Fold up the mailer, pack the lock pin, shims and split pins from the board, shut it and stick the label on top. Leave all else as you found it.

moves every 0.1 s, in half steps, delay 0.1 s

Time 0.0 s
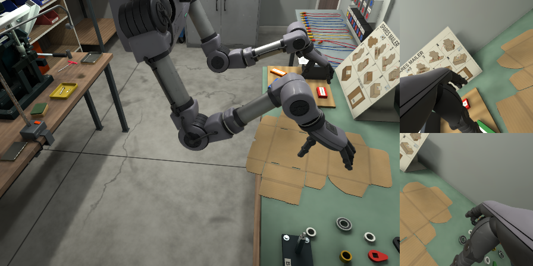C542 R579652389500600500599500483096t515488623i526605624m505606625r484606622l460602603e490645412 L614669515500600500401500517096t515512623i526395624m505394625r484394622l460398603e514643521

hold
L493494503498508498500
L484484507497522495500
L477478511497532495500
L475476513497534495500
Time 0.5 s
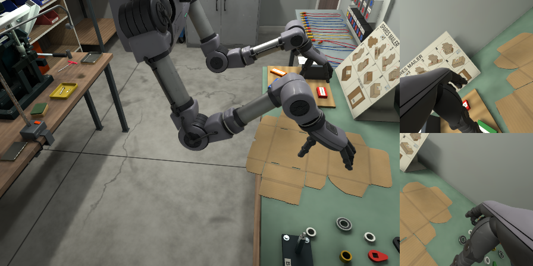C542 R579652389500600500599500483096t515488623i526605624m505606625r484606622l460602603e490645412 L612667515502600499404502526096t515512623i526395624m505394625r484394622l460398603e513644522

L475474511495534493500
L475476511495534493500
L475476513495534495500
L475476513497534495500
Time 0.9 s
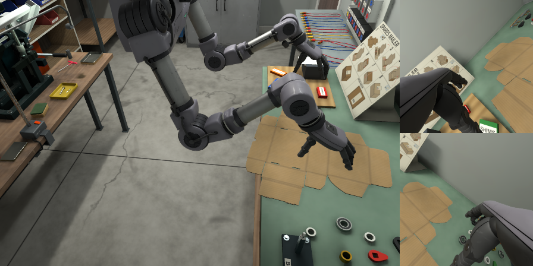C542 R579652389500600500599500483096t515488623i526605624m505606625r484606622l460602603e490645412 L607662517506600495413508549096t515512623i526395624m505394625r484394622l460398603e510646530

L475476513495534495500
L475476511495534495500
L475476511495534495500
L477476511495534495500
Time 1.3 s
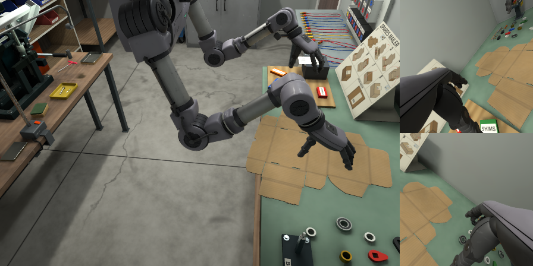C542 R579652389500600500599500483096t515488623i526605624m505606625r484606622l460602603e490645412 L601656520509599490430513570096t515512623i526395624m505394625r484394622l460398603e510647545

L482482508497526495500
hold
hold
hold
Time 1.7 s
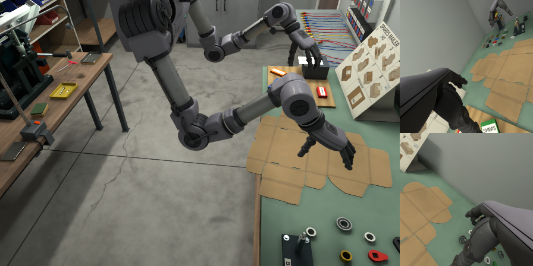C542 R579652389500600500599500483096t515488623i526605624m505606625r484606622l460602603e490645412 L599654521510599488439516578096t515512623i526395624m505394625r484394622l460398603e510647551

hold
hold
B501500498
B504501489
B511501473
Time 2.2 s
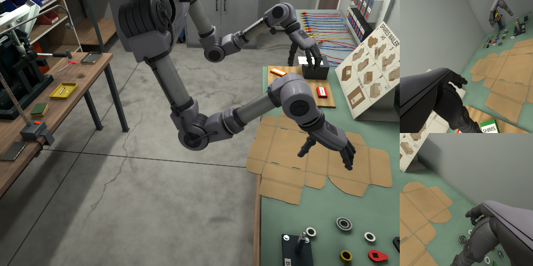C542 R579652389500600500599500483096t515488623i526605624m505606625r484606622l460602603e490645412 L599654521510599488439516578096t515512623i526395624m505394625r484394622l460398603e511647551

B519502455
B524502441
B527502434
B527502434
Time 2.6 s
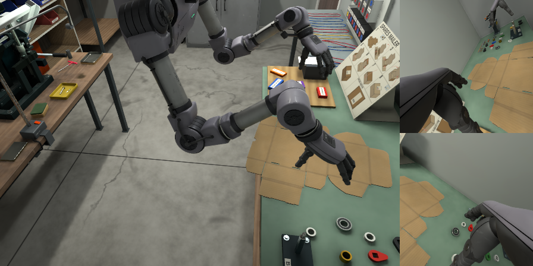C542 R574652375500600500596500472096t515488623i526605624m505606625r484606622l460602603e487645409 L609654504509599487448516584096t515512623i526395624m505394625r484394622l460398603e524647545

B525502439
B519501452
B513501468
hold
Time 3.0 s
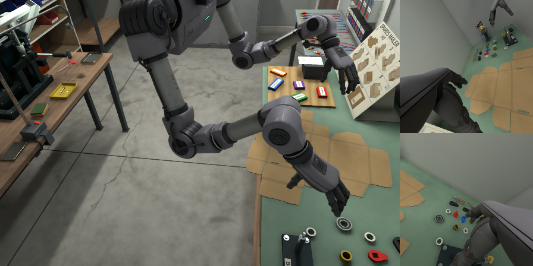C542 R562652355500600500589500455096t515488623i526605624m505606625r484606622l460602603e482645404 L620654475506599486465515592096t515512623i526395624m505394625r484394622l460398603e545647530

L499500504
hold
hold
hold
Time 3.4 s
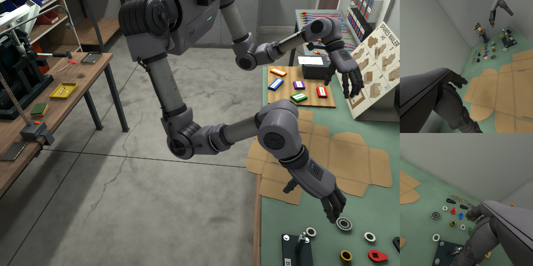C542 R561652354500600500589500454096t515488623i526605624m505606625r484606622l460602603e483645404 L620654474506599486465515593096t515512623i526395624m505394625r484394622l460398603e545647530

hold
hold
hold
R500498500 L500504500
Re505508497 L500510500e500510500
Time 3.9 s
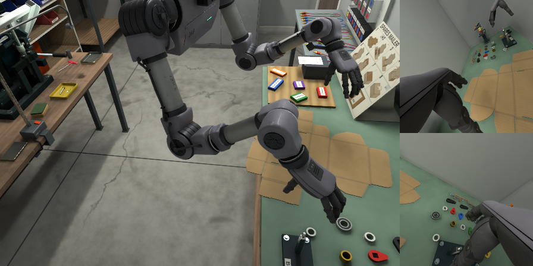C542 R561652354500600500589500454096t515488623i526605624m505606625r484606622l460602603e483645404 L620654474506599486465516593096t515512623i526395624m505394625r484394622l460398603e545647530

Re508516493 L500518500e500520500
Re512522490 L500524500e502528498
Re515522489 L500528500e500530500
Re517526487 L500536500e500536500
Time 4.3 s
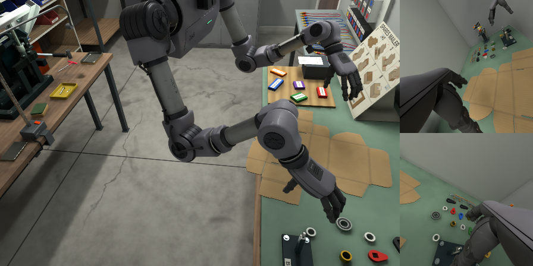C542 R561652354500600500589500454096t515488623i526605624m505606625r484606622l460602603e484648403 L620657474506599486465516593096t515512623i526395624m505394625r484394622l460398603e545650530

Re519528486 L500540500e500540500
R500498500e520530484 L500542500e500544500
Re522530484 L500542500e500542500
Re522530484 L500544500e500544500
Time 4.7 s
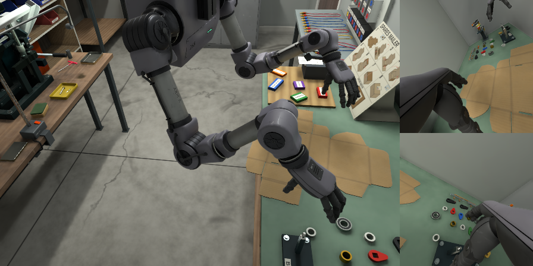C542 R561652354500600500589500454096t515488623i526605624m505606625r484606622l460602603e487654400 L620665474506599486465516593096t515512623i526395624m505394625r484394622l460398603e545658530

Re522526484 L500540500e500542500
Re521524486 L500538500e500540500
Re519522488 L500534500e500536500
R500500500e517518489 L500530500e500530500
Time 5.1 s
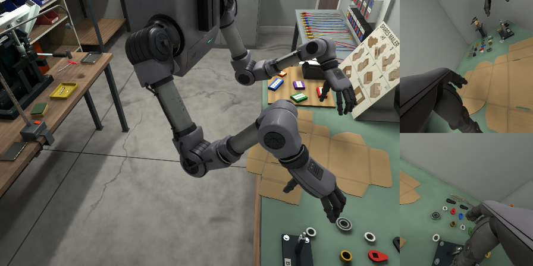C542 R561652354500600500589500454096t515488623i526605624m505606625r484606622l460602603e492659397 L620674474506599486465516593096t515512623i526395624m505394625r484394622l460398603e545667530

R500502500e512514492 L500524500e500524500
Re508510493 L500516500e500516500
L500510500e500510500
L500504500
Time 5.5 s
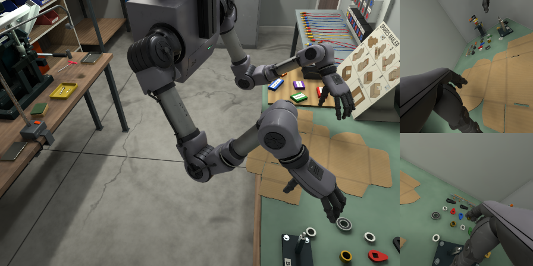C542 R561652354500600500589500454096t515488623i526605624m505606625r484606622l460602603e494663395 L620679474506599486465516593096t515512623i526395624m505394625r484394622l460398603e545672530

hold
hold
Lm500501500
Lm500515500r501508501l500501501
Lm500547485r503538496l504520506
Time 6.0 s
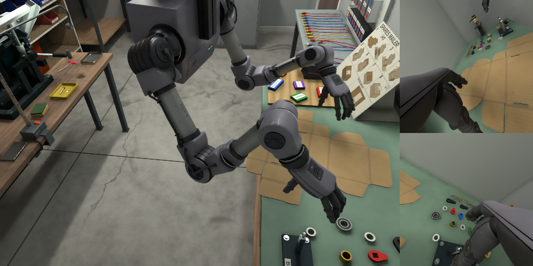C542 R561652354500600500589500454096t515488623i526605624m505606625r484606622l460602603e495663395 L620679474506599486465516593096t515512623i526395624m505395625r484394622l460398603e545672530

Li500501500m500554465r505562470l511551497
Lm500539454r504551450l512560470
Lm500516466r501524456l507538452
Ll502512465
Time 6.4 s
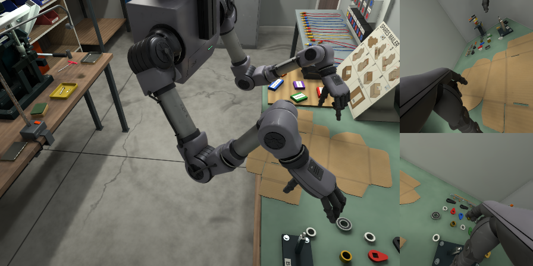C542 R561652354500600500589500454096t515488623i526605624m505606625r484606622l460602603e495663395 L620679474506599486465516593072t515512623i526396625m505454584r489459582l473460587e545672530

Lr500501493l500500486
Lr500499495l500500496
Rt505503501i500503499 Ll500499497
Rt534524502i501513494m500508499r500503499
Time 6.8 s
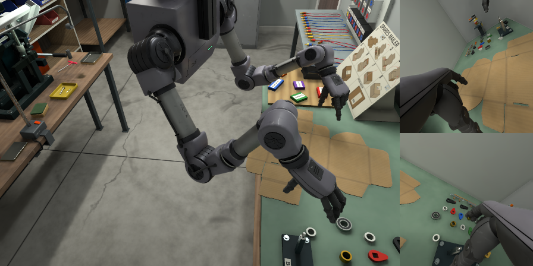C542 R561652354500600500589500454096t515488623i526606624m505606625r484606622l460602603e495663395 L620679474506599486465516593071t515512623i526396624m505457575r489460567l473463561e545672530

Rt556554489i502522488m500522495r499512496l499504497
Rt551579468i504531477m500535486r498525488l498508495
Rt513586454i503524480m500531484r497527484l497514488
Rt484563463i502513488m500518487r498518487l496516485
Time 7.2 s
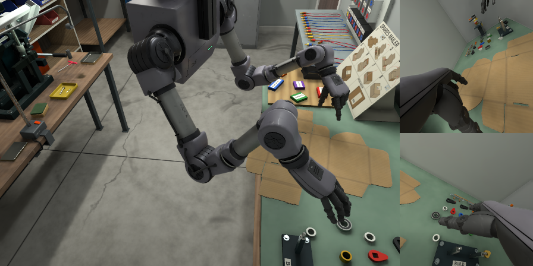C542 R561652354500600500589500454065t580555603i529633608m505637616r482626614l459606600e495663395 L620679474506599486465516593071t515512623i526396624m505457575r489460566l473462560e545672530

Ri501506494m500510491r499510491l498511490
Rt489509496i500501498m500504496
Rt497497506i499494506m500482512r501492506l500501499
Rt492489513i498483514m500424518r505446520l505477514
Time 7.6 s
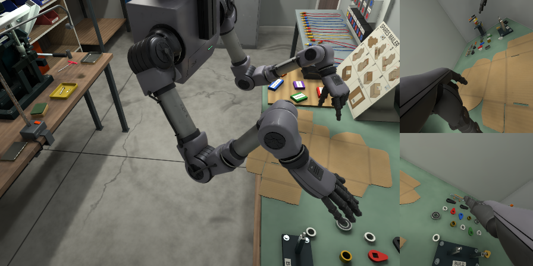C542 R561652354500600500589500454028t560601576i530639602m505650606r480640602l456619589e495663395 L620679474506599486465516593071t515512623i526396624m505457575r489460566l473462560e545672530

Rt484484516i497478515m500396481r508406494l514435509
Rt476482512i498483510m500421444r507415452l516422474
Rt483488506m500468448r503457442l510448453
Ri500498500
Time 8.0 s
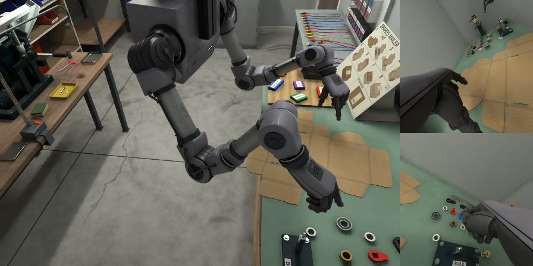C542 R561652354500600500589500454000t537581594i527611622m505540573r489536572l473536572e495663395 L620679474506599486465516593071t515512623i526396624m505457575r489460566l473462560e545672530

Rt497496502i500499500m500500493
Rt498498502i500501499m500501495r500501495l500500495
R499510506500492500500t498499500l500501496 L500504500t500497501i499508501
R499526516500478500500t499500499 L500510500t500495501
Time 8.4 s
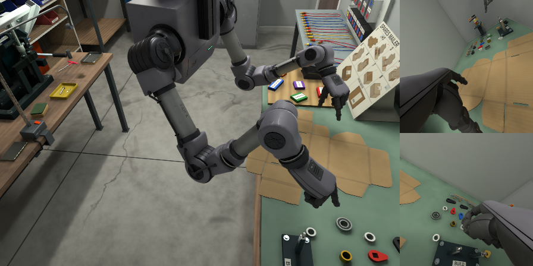C542 R561652354500600500589500454000t533578596i526607624m505540565r489537560l473536557e495663395 L620679474506599486465516593071t515512623i526396625m505457575r489460566l473462560e545672530

R499540522500466500500r500500499 L500516500
R500544527500462500500l500500499 L500516500t500496500i500502500
R503544525500462500500 L500516500t500498500i500502500
R505544526500462498500 L500516500t500493501i500506501m500500498r500500498l500500499
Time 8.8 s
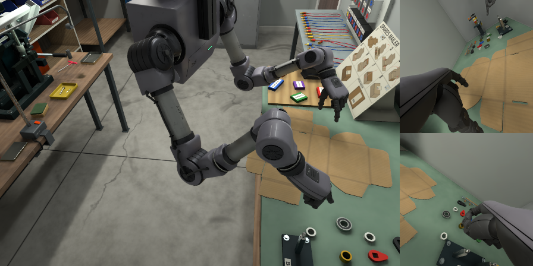C542 R561660359500600499597500476000t533578595i526607624m505540564r489537559l473536555e489665395 L620682474506599486465516593060t515506624i525404625m505457575r489460566l473462560e544673530

R507544526502462498500 L500516500t500497500i500499500m500500499r500501500
R507546526502462500500 L500516500t500499500i500498500
R509544524500462500500 L500516500m500500501r500500501
R511544527500462500500 L500516500
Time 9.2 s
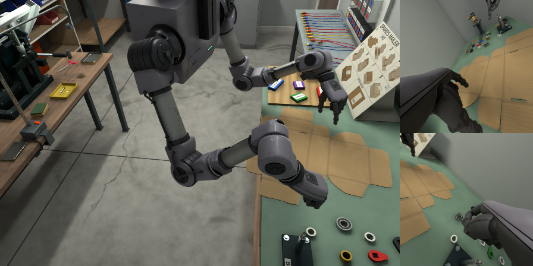C542 R562669364500600500600500503000t533578595i526607624m505540564r489537559l473536554e483667396 L620686474506599486465516593057t515503624i525405626m505457574r489461566l473462559e543673530

R513544527500462500500 L500516500
R513542527500464498500 L500516500
R515542528500462498500 L500516500
R515542528500462500500 L500516500
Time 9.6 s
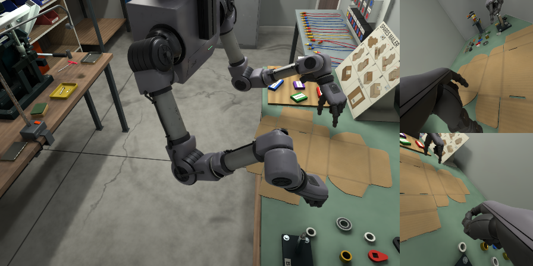C542 R565678370500600500595500530000t533578595i526607624m505540564r489537559l473536554e483669398 L620689474506599486465516593058t515503624i525404626m505457574r489460566l473462559e541674531

R516542528500462500500 L500514500
R518542530500464500500 L502512500
R518542530500464500500 L500512500
R520544531500462500500 L500512500
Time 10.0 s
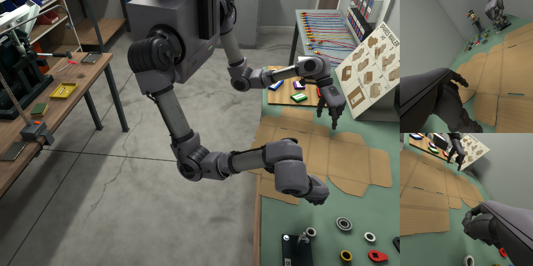C542 R568687376500600500584500554000t533578595i526607624m505540564r489537559l473536554e488669402 L620692474506599486465516593058t515503624i525404626m505457574r489460566l473462559e540674531

R522544531500462500500 L500512500
R523544534500462500500 L500512500
R518534528500470500500 L500508500
L500504500
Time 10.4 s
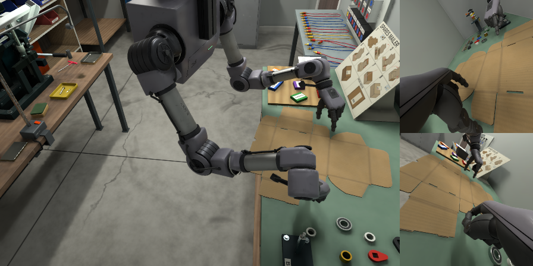C542 R573696383500600500566500575000t533578595i526607624m505540564r489537559l473536554e495668406 L620694474506599486465515593058t515503624i525404626m505457574r489460566l473462559e540674531

hold
hold
hold
R500512502 L500510500
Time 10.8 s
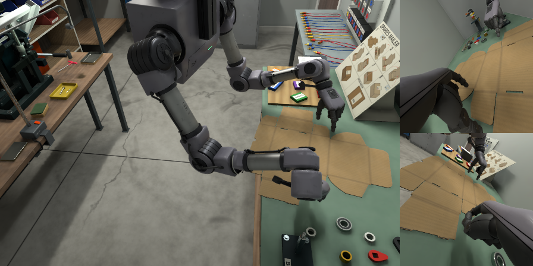C542 R573697383500600500564500577000t533578595i526607624m505540564r489537559l473536554e497667408 L620695474506599486465516593058t515503624i525404626m505457574r489460566l473462559e539674531

R500524502 L500522498498500502500
R498530502 L498530498
R497526503 L497526497
R496516511 L489516494
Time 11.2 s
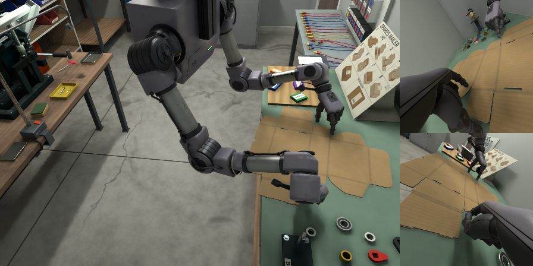C542 R573702384500600500564500577000t533578595i526607624m505540564r489537559l473536554e496668409 L620699473505599485465516592058t515504624i525404626m505457574r489460566l473462559e538675531

R491508521i500503498 L477510493
R488506520i500504498 L468510497
R487506512i500504497 L464510507t503497501
R487506505i501504497 L461510512
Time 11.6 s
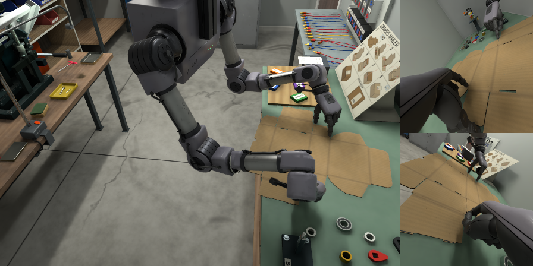C542 R572702387501600500564499577000t533578595i526607624m505540564r489537559l473536554e495669411 L617699472506599485466516593058t512504624i525404626m505457574r489460566l473462559e535675529

R486504507i501504496 L458510516t505499501
R486504509 L451510520
R486504509i500504496 L448510522t506502500
R488502510i500503496 L447510519
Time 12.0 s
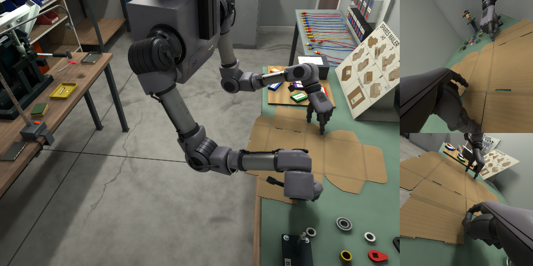C542 R570703388501600500564499577000t533578595i527611620m505540564r489537559l473536554e493670412 L609699475506599486466516593054t513500625i525404626m505457574r489460566l473462559e529677533

R488500510 L447510517t506504499
R488500510i500501498 L449510518
R488500508 L453510517t505503500
R491500506i500501500 L458510514t504504500
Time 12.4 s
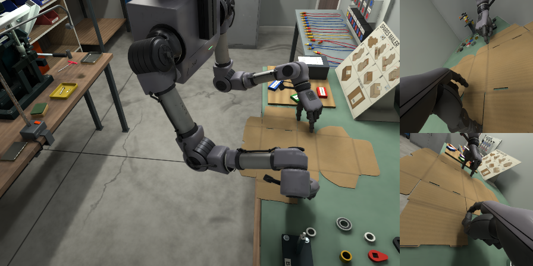C542 R568703389500600500564500577000t533578595i527612617m505540564r489537559l473536554e491671413 L600699479506599486466516593056t515502624i525404626m505457574r489460566l473462559e520678537

R492502507i500500501 L465510511
Ri500499502 L476510507
Ri500499502
Ri500498502 Lt504504499
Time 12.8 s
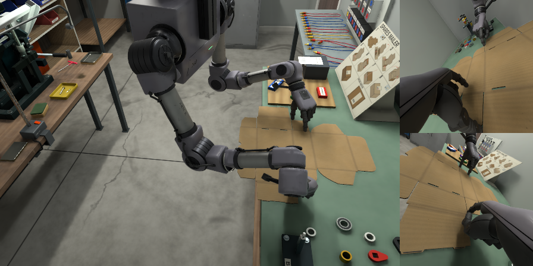C542 R567703390501600500564500577000t533578595i527612619m505540564r489537559l473536554e490672414 L595699481506599486466515593057t515503625i525404626m505457574r489460566l473462559e515678539

hold
R496502499i500498502 L495508503t501502500i500501500
R503500488 L503508513t499501500i499505500
R510498482500498502500 L512504521t499500500i500508497
R529486508505494503500i500496502 L512496519500502500500i499510492
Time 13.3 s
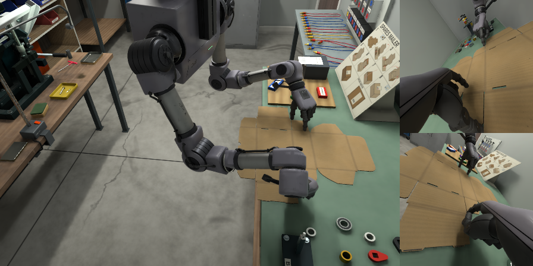C542 R568702389500600500564500577000t533578595i527612620m505540564r489537559l473536554e491671413 L596699482505599485465515593054t518502625i525408626m505457574r489460566l473462559e516678540

R545476547514490503500i500498501 L510488510498508500500i499509488
R559482576520488502500 L509490504498514500500i500509488
R567498588522486503500i500501500 L509500504500518500500t499494500i500501501r500500499
R570508593522486505500 L509508504500520500500t500482501i500507502m500500498r500500498l500500499
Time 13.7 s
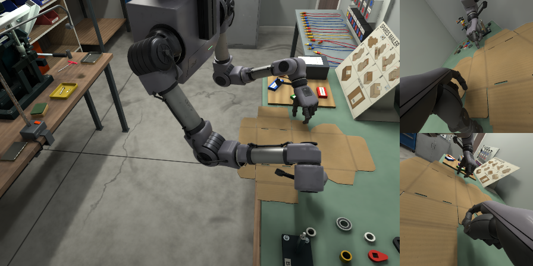C542 R577699399498599511558493581000t533578595i526609622m505540564r489537559l473536554e500668415 L598698484504599485471515595049t516503624i524422612m505457574r489460566l473462559e521677547

R570512593522486505500 L509510506500520500500t500498500i500502496m500499500r500500499l500500501
R568510592522486503500 L509510506500518500500t500500499i500501493m500500501r500500501l500500501
R568510592522486503500 L507510506500520500500t500501495i500499496m500500501
R563508587520488502500 L509512506502520500500t499495490i500500499
